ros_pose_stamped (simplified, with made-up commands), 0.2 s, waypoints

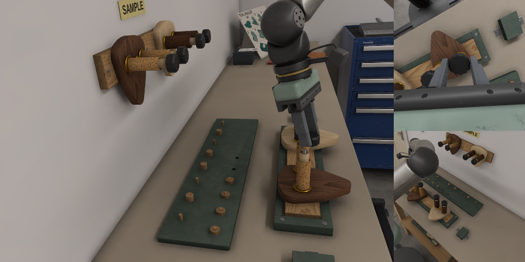R 392 144 178, -25 10 -96, 36 93 0, 37. Base. Camera 430 763 482, 27 -87 -42, -96 -26 -9
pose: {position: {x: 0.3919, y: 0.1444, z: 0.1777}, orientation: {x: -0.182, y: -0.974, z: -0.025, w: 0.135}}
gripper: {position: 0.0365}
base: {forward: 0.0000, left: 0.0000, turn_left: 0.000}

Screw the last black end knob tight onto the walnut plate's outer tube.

pose: {position: {x: 0.3984, y: 0.1420, z: 0.1681}, orientation: {x: -0.183, y: -0.974, z: -0.026, w: 0.135}}
gripper: {position: 0.0004}
base: {forward: 0.0000, left: -0.0002, turn_left: 0.000}
